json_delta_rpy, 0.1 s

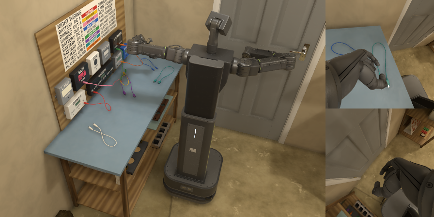R 463 -186 944, 33 62 -71, 22 -78 -58, 12, tips 14 22 91, 14 57 92, 5 36 62, -8 34 55, -18 33 50. L 344 465 942, -34 -64 -69, -89 0 45, 14, tips 14 -20 90, 14 -59 92, 5 -36 62, -9 -34 55, -18 -33 50. Base. Camera -1580 -202 2120, 74 23 -64, 32 -95 3

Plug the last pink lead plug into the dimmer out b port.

{"base": {"forward": -0.6, "left": 0.1, "turn_left": 0.2}}
